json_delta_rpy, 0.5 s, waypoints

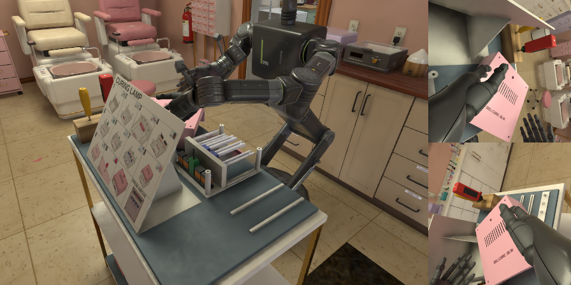R 485 -29 199, 85 50 -17, 37 -79 -49, 30, tips 55 104 74, 27 143 96, 4 153 102, -18 145 97, -40 124 84. L 611 76 208, -53 -83 -16, -69 32 65, 33, tips 66 -94 82, 27 -140 100, 5 -144 111, -20 -124 114, -38 -96 103. Base. Camera 1056 844 577, -52 -67 -53, -80 60 2

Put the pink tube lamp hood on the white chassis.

{"right": {"position": {"x": -0.3, "y": -2.9, "z": -20.0}, "rotation": {"roll": -0.3, "pitch": -0.4, "yaw": 0.5}, "thumb": {"thumb_x": -0.1, "thumb_y": -0.1, "thumb_z": 0.0}, "index": {"index_x": 0.2, "index_y": -0.4, "index_z": 0.5}, "middle": {"middle_x": -0.3, "middle_y": 0.3, "middle_z": 0.2}, "ring": {"ring_x": -0.1, "ring_y": -0.4, "ring_z": 0.5}, "little": {"little_x": -0.2, "little_y": 1.1, "little_z": -0.9}}, "left": {"position": {"x": -4.2, "y": -3.8, "z": -20.3}, "grip": 0.30, "thumb": {"thumb_x": -10.7, "thumb_y": -10.6, "thumb_z": -7.7}, "index": {"index_x": -0.2, "index_y": -3.2, "index_z": -3.4}, "middle": {"middle_x": -0.5, "middle_y": -10.1, "middle_z": -9.5}, "ring": {"ring_x": 1.8, "ring_y": -20.7, "ring_z": -16.8}, "little": {"little_x": -1.3, "little_y": -26.2, "little_z": -17.6}}, "base": {"forward": 0.0, "left": 0.1, "turn_left": 0.0}}
